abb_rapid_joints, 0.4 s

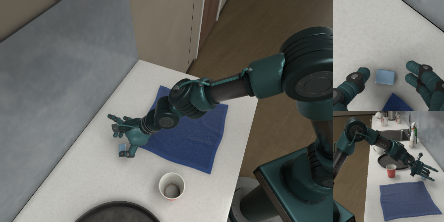R joints 33 30 105 -12 3 63, 649 -331 55, 67 -20 -72, -10 -98 18, 53, tips 0 -38 145, 35 102 129, 12 34 146, -12 34 146, -35 102 129. Camera 593 38 725, -18 -54 -82, -94 35 -2
MoveAbsJ [33.1,29.6,104.7,-11.5,2.6,63.4], vmax, fine, tool0;
g_MoveTo 53.4;
Set_thumb [0.0,-37.8,144.6];
Set_index [34.5,102.3,129.1];
Set_middle [11.5,33.9,146.5];
Set_ring [-11.5,33.9,146.5];
Set_little [-34.5,102.3,129.1];

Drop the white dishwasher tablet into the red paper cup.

MoveAbsJ [32.8,30.5,104.8,-11.0,1.6,63.8], vmax, fine, tool0;
g_MoveTo 51.3;
Set_thumb [0.0,-35.8,144.5];
Set_index [34.5,103.3,129.1];
Set_middle [11.5,33.7,146.3];
Set_ring [-11.5,33.7,146.3];
Set_little [-34.5,103.3,129.1];
